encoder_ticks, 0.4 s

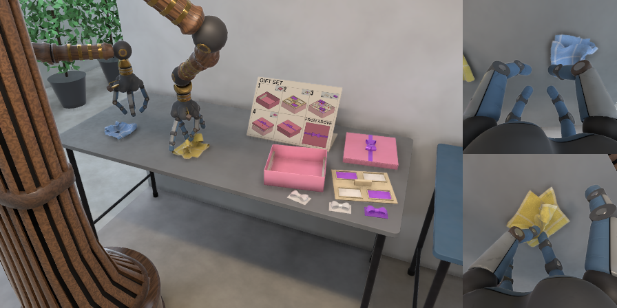R joints 52 53 -125 84 49 -59 -29, 538 -222 70, 0 0 -100, 8 100 0, 0, tips 0 -13 181, 117 0 177, 0 5 182, -117 0 176. L joints 48 29 -95 89 29 -86 -4, 555 90 138, 0 0 -100, -64 77 0, 54, tips 0 37 179, 37 0 179, 0 -37 179, -36 0 178. Torso joints 681. Base. Camera -677 -1068 858, 76 39 -52, 45 -89 -3
2635,2647,630,3007,2606,1372,1720,0,0,-13,181,117,0,177,0,5,182,-117,0,176,2599,2374,963,3060,2372,1067,2000,54,0,37,179,37,0,179,0,-37,179,-36,0,178,681,0,0,2048

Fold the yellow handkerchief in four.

2629,2659,644,3047,2607,1339,1743,0,0,18,160,116,0,177,0,-39,148,-115,0,177,2599,2374,962,3060,2372,1067,2000,54,0,37,179,37,0,179,0,-37,179,-37,0,179,681,0,0,2048
